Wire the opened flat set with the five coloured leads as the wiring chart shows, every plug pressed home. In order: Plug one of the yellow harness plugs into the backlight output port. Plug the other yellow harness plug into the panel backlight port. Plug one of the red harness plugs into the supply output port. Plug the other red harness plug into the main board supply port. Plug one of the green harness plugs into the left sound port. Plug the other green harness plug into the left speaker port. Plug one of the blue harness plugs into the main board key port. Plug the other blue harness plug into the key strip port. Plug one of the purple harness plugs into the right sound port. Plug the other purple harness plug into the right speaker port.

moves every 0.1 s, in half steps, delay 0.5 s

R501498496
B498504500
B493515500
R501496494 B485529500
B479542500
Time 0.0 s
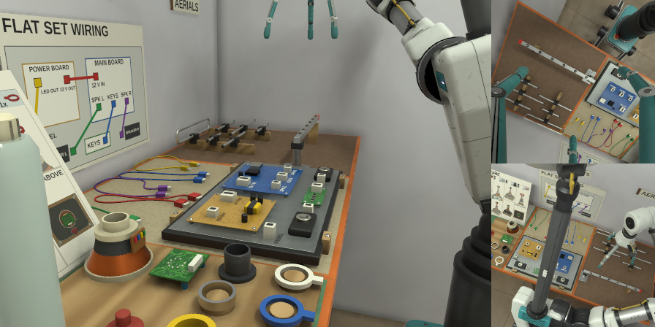C516 R537493517500600500467500406175t500404700i583548700m417548700e602461561

B476549500
B475550500
B476546500
B481537500
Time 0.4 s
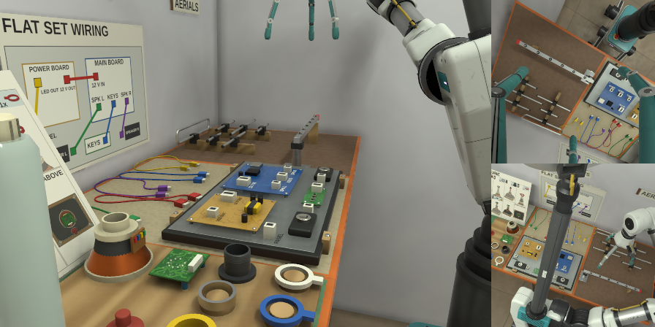C516 R537494515500600499467499406175t500404700i583548700m417548700e602461558

B487524500
hold
hold
hold
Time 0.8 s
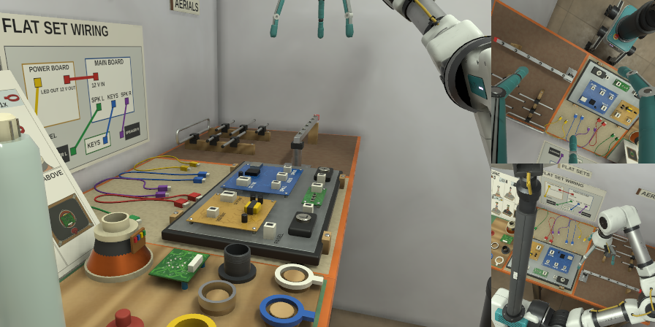C516 R539493489500600500467501406175t500404700i583548700m417548700e604460536

hold
hold
hold
hold
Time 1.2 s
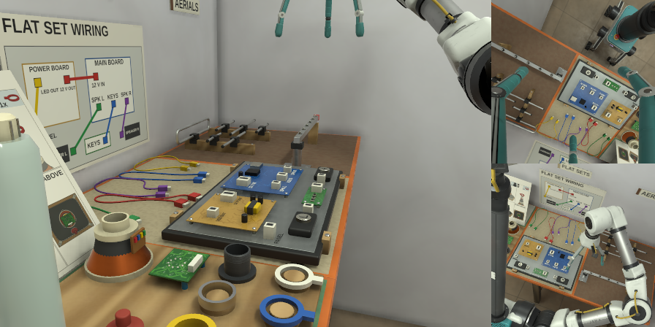C516 R541493480500600500467501406175t500404700i583548700m417548700e607462524

hold
hold
hold
Ri497499499m503499499
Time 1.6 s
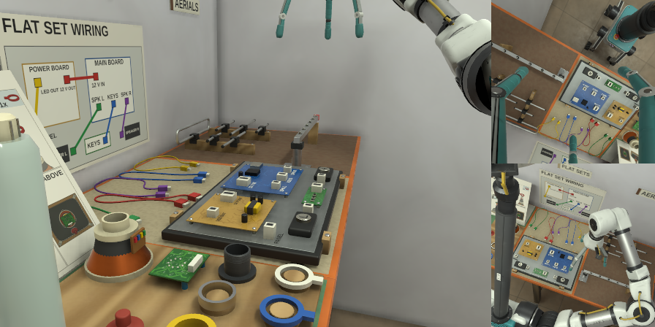C516 R542493482500600499467499406175t500404700i583548700m417548700e607462525

Ri489494503m511494503
Ri479488506m521488506
Ri479488505m521488505
Ri479488504m521488504
Ri479488502m521488502
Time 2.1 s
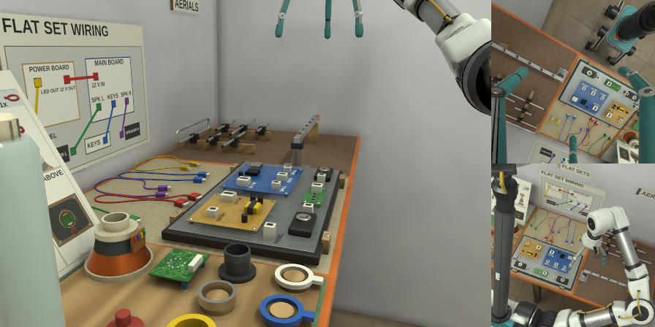C516 R541493481500600500467500406175t500404700i583548700m417548700e607462524

Ri479488501m521488501
Ri479488499m521488499
Ri484491498m516491498
Ri489493497m511493497
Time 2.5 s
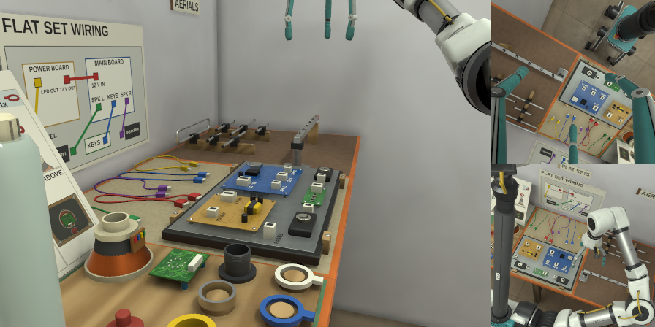C516 R541493481500600500467500406143t500404700i560535705m440535705e607462525

Ri492495497m508495497
Ri493496497m507496497
Ri493496496m507496496
hold
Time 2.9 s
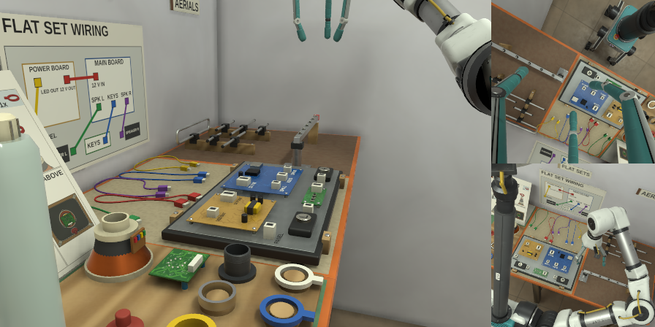C516 R541493481500600500467500406101t500404700i532519706m468519706e607462525

hold
hold
R501496494
R502496492
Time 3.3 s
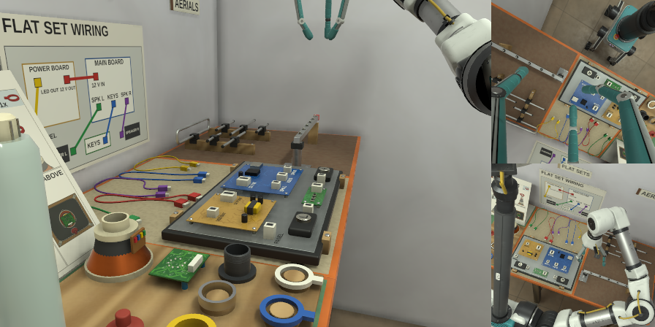C516 R541493481500600500467500406083t500404700i521512702m479512702e607462525

hold
R501496494
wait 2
R467518500498486501500
R434538501495472505500
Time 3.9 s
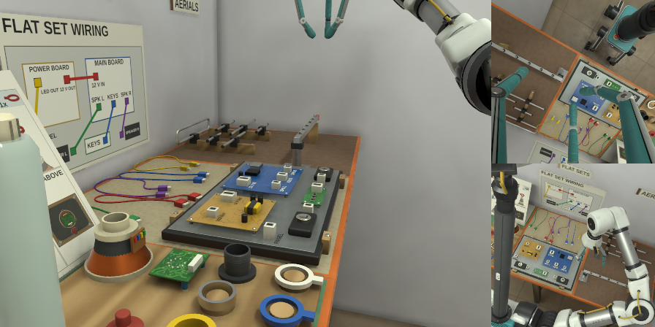C516 R541493481500600500467500406077t500404700i517510699m483510699e607461524

R404554504493460504500
R394560504492454506500
R394562504492452506500e442524500
R396564502494452507500e441524497
R396566502496452507500
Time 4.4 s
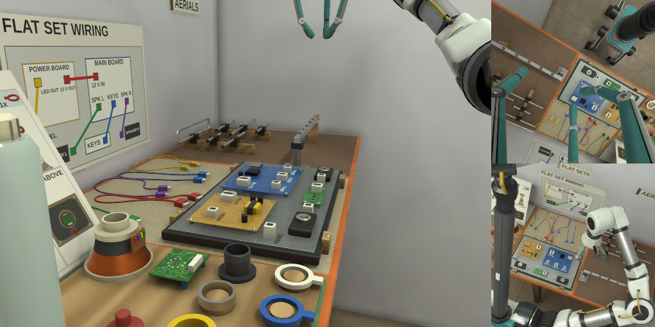C516 R539494481500600499470499405077t500404700i517510699m483510699e606461524

R396568502497452505500
R399568501499452506500
R401568499499452506500
R403566498500454506500
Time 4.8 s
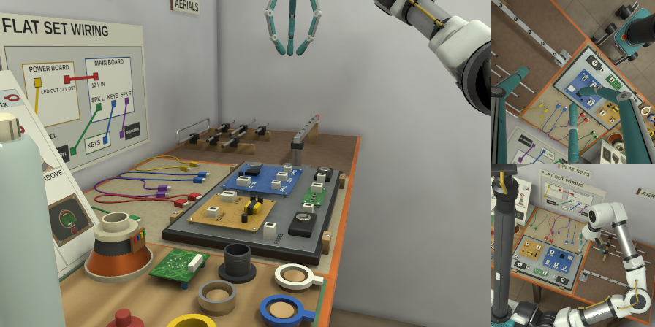C516 R523504481499600494494494400077t500404700i517510699m483510699e597465525

R406564494502454507500
R409562493504452507500
R414560490506452508500
R416560491506452508500
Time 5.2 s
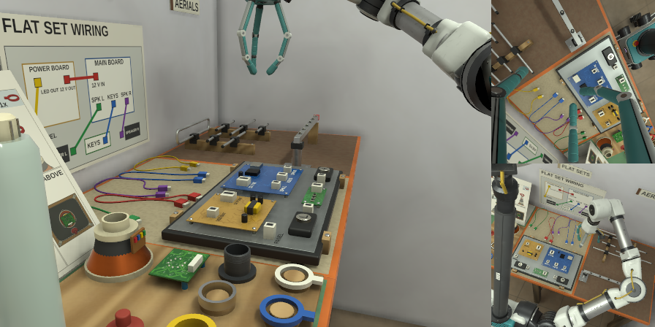C516 R506515482498600492520492402077t500404700i517510699m483510699e586469523

R418560491507452506500e438526469
R421564494509452506500e436524467
R423568501509454506500
R430576509509454506500
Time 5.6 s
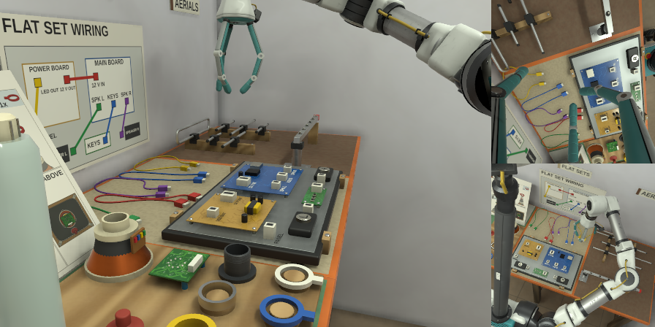C516 R491525482498600492545494411077t500404700i517510699m483510699e575473520

R434584516509454504500
R437596527511452505500
R442602534511452505500
R449604538511452505500
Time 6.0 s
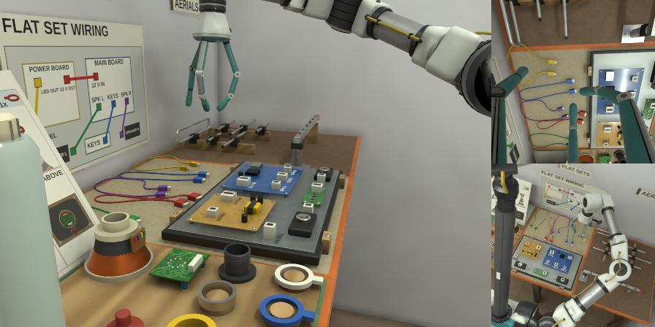C516 R478535481497600495567498425077t500404700i517510699m483510699e565477515

R455600540511456505500
R470574529507468504500
hold
hold
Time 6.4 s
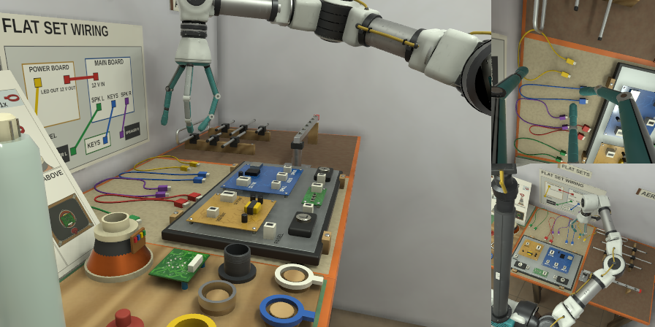C516 R467549484496600498583503445077t500404700i517510699m483510699e557482511

hold
hold
hold
R500516494502516500500
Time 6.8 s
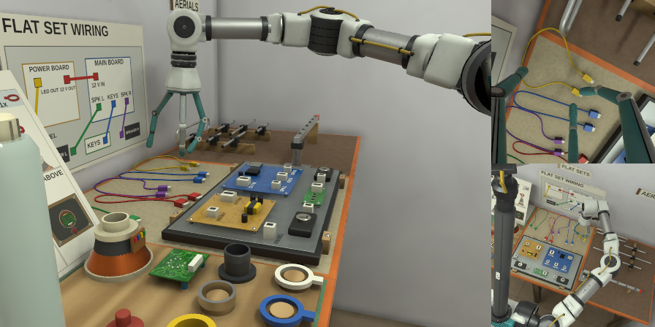C516 R460564490494600502593506465077t500404700i517510699m483510699e552491510

R498532491502530499500
R496540491502530499500
R498536493
R499524498
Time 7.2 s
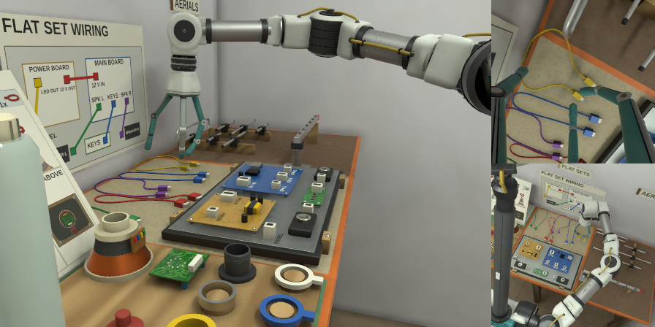C516 R460565491493600502594507466077t500404700i517510699m483510699e552492510

R500514498
hold
hold
hold
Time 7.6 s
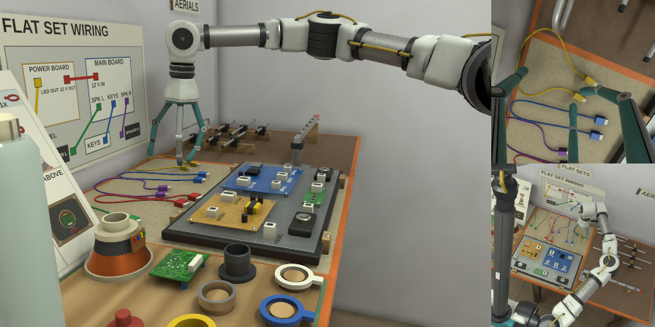C516 R459570490494600504589507455077t500404700i517510699m483510699e551493509

hold
Ri491495501m509495501
hold
Ri491495500m509495500
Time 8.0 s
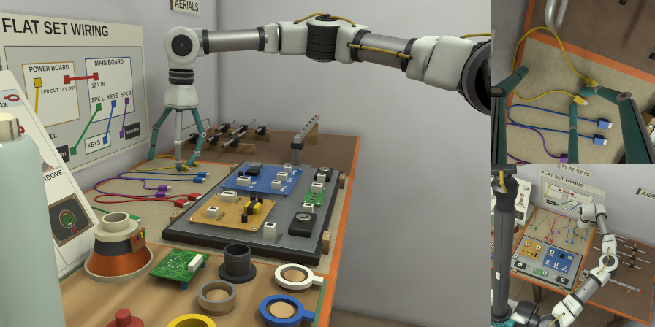C516 R459572490494600504588507453077t500404700i517510699m483510699e550494509

Ri490495498m509495498
Ri486493496m514493496
Ri483493495m517494495
Ri480495493m519496493
Ri479499493m522499493
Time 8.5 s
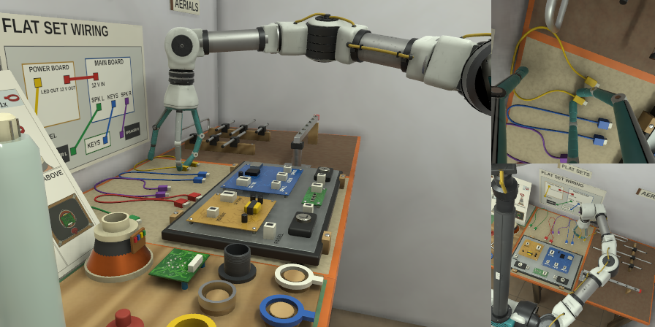C516 R459572490494600504588507453069t500404700i512506701m489506701e550495509

Ri477502493m523501493
hold
hold
R503498497t500503500
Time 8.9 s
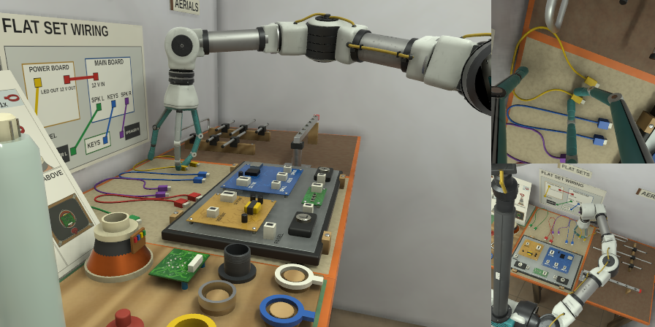C516 R459572490494600504588507453065t500404700i510502701m490502701e550495509

Rt500502499
Rt500503499
Rt500505500
Rt500507501
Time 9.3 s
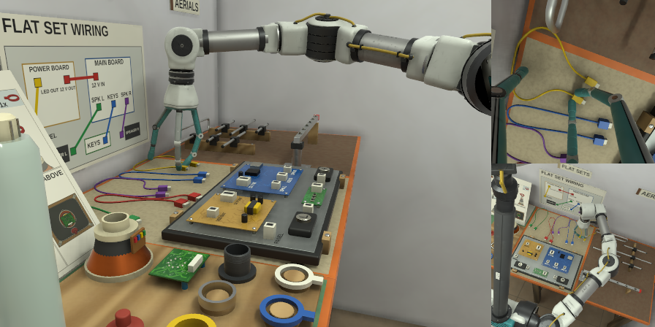C516 R459572490494600504588507453065t500405700i510504702m490504701e550495509

Rt500508501
hold
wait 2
R502478499
R502456499498498501500
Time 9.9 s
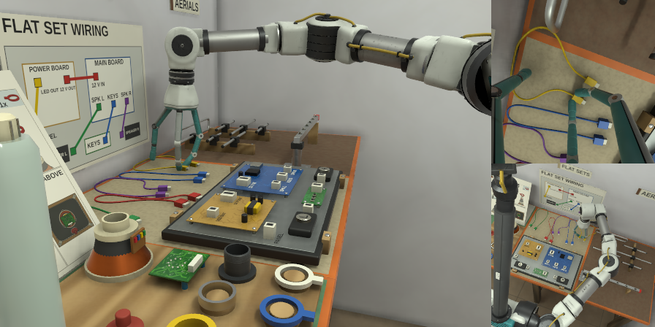C516 R459572490494600504588507453060t500411699i510504702m490504701e550494509

R505416497493490502500
R514386493486478505500e520462509
R539372477479462509500e545464532
R568376460474448514500e572474556
R597402443469440517500
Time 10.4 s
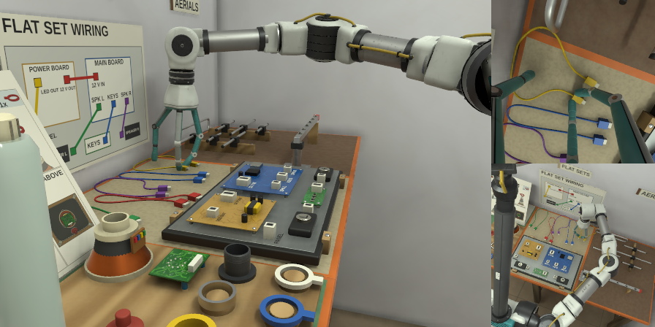C516 R459572490494600504588507453057t500417700i510504702m490504702e550494509

R614428432468434521500
R620452426467434524500
R618464419466434528500
R608474410467436533500
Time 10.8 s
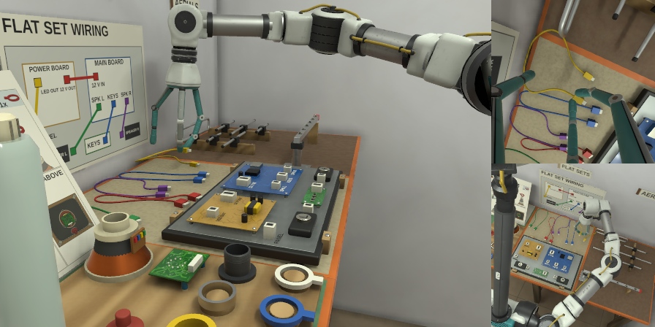C516 R460558489492600498592506461058t500417700i510505702m490505702e554489511

R590480399468436535500e581558548
R562488388469438540500e556556533
R536492377469440541500e528556520
R513500371470442546500e506560510
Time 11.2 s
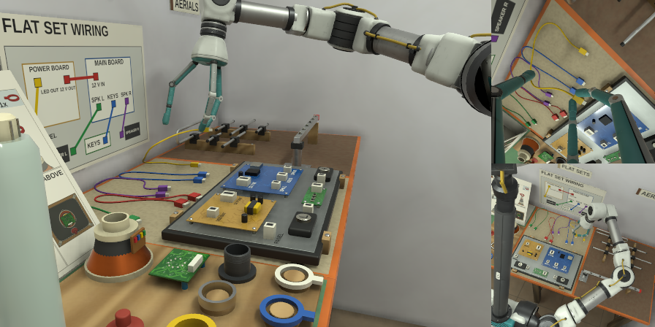C516 R476544479486596478599513492058t500417700i510505702m490505702e570489523

R497504367471444548500
R490506363472448553500
R485506358471450557500
R482508353472454559500
